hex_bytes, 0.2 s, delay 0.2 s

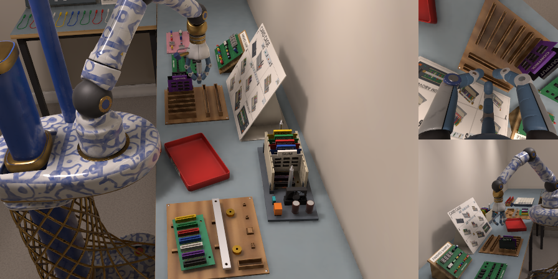R -68 862 1450, -2 100 -5, -8 5 100, 19, tips 0 -18 147, 15 9 146, -15 9 146. Base. Camera 1003, -2 63 78, 100 3 0

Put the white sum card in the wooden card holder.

6C55F67E67F37FF811DCB800800800800800800800800800800800800
